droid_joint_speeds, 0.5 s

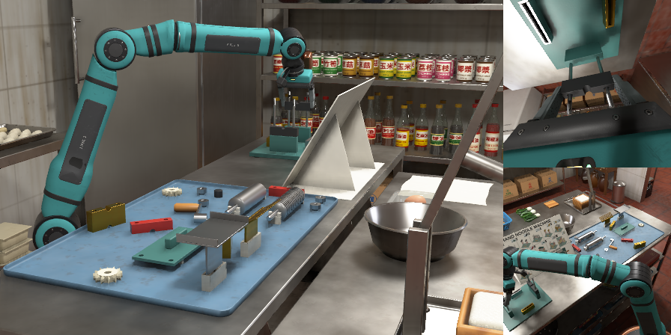R joints -41 15 79 21 73 -60, 618 586 152, -5 42 -91, -99 -12 0, 89. Base. Camera 1487 -1485 495, -44 87 -25, 89 45 0

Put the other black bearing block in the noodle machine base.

[0.00, 0.01, 0.14, 0.02, -0.14, -0.06, 0.28, 0.000, 0.000, 0.000]
